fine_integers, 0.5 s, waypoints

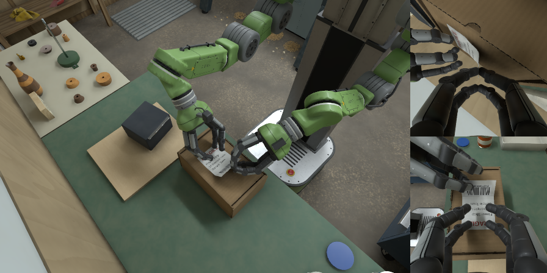R 622 14 991, 2 61 -79, 100 1 4, 26, tips 18 -21 147, 18 21 147, -18 21 147, -18 -21 147. L 608 95 1004, 87 -27 -42, -2 82 -58, 0, tips 19 5 146, 18 -6 146, -18 -6 145, -18 5 145. Base. Camera 828 266 1610, -31 -41 -86, -75 66 -5
62179,1358,99107,-18282,-18775,-6681,2576,1833,-2101,14699,1842,2074,14653,-1842,2106,14694,-1842,-2097,14690,60776,9464,100401,-3881,20198,-6278,0,1855,515,14587,1842,-588,14610,-1842,-585,14548,-1842,462,14539,0,0,0

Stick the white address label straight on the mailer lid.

62185,1744,97707,-18319,-18741,-6803,2577,1833,-2108,14698,1842,2084,14648,-1842,2123,14723,-1842,-2106,14685,60749,9399,100471,-3927,20142,-6413,0,1844,-751,13939,1842,1211,13707,-1842,1130,13626,-1842,-1252,13542,82,-80,-2
